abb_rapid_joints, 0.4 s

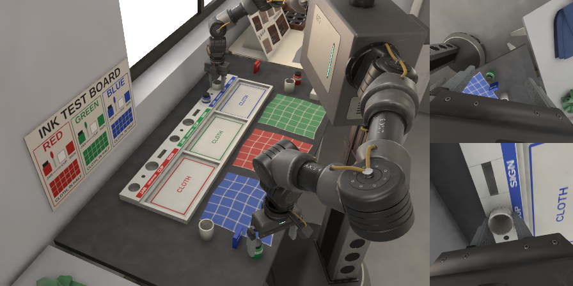R joints 39 71 -74 74 -54 -5 29, 360 -623 44, 0 0 -100, -86 51 0, 47. L joints 101 67 -125 135 -68 -14 -97, 328 401 222, 0 0 -100, 94 33 0, 110. Torso joints 876. Base. Camera 535 998 1075, -8 -76 -65, -99 10 0
T_ROB_R: MoveAbsJ [38.7,70.9,-73.7,73.7,-54.2,-5.5,29.1], vmax, fine, tool0;
T_ROB_R: g_MoveTo 46.8;
T_ROB_L: MoveAbsJ [100.8,67.2,-125.4,134.7,-68.3,-14.4,-97.2], vmax, fine, tool0;
T_ROB_L: g_MoveTo 110.0;
Set_torso [875.8];
Set_base [0.0,0.0,0.0];

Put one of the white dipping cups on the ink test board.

T_ROB_R: MoveAbsJ [38.8,71.1,-73.6,74.0,-54.4,-5.5,29.2], vmax, fine, tool0;
T_ROB_R: g_MoveTo 63.8;
